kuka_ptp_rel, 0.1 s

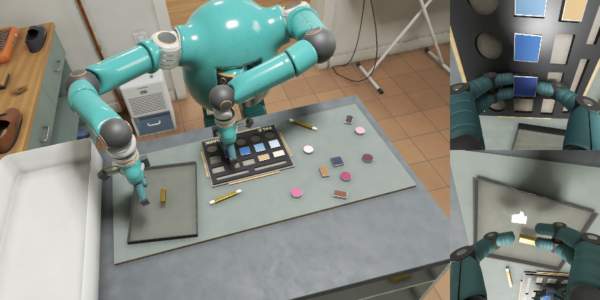R joints 105 82 -68 83 -81 97 17, 554 -383 86, 0 0 -100, -99 -16 0, 27, tips 0 -23 129, 12 21 130, -12 22 130. L joints 132 24 -92 85 -70 76 86, 436 -113 23, 0 0 -100, 100 1 0, 28, tips 0 23 129, 12 -22 131, -12 -22 130. Torso joints 400. Base. Camera 1187 -213 877, -67 8 -74, 22 97 -10

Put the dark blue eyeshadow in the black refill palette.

L: PTP_REL {A1 -0.02, A2 0.03, A3 -0.02, A4 0.10, A5 -0.03, A6 -0.05, A7 0.06}
L: GRIP(13.1)
